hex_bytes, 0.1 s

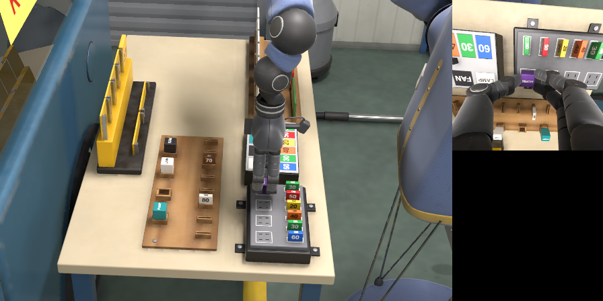R 110 994 1256, -1 100 -1, -3 -1 -100, 21, tips 0 -22 175, 15 21 177, -15 21 177. Camera 1067, 2 59 81, 100 -3 0

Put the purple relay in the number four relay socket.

8057FE7FD800800801F4280072C86680089C8438008AA849
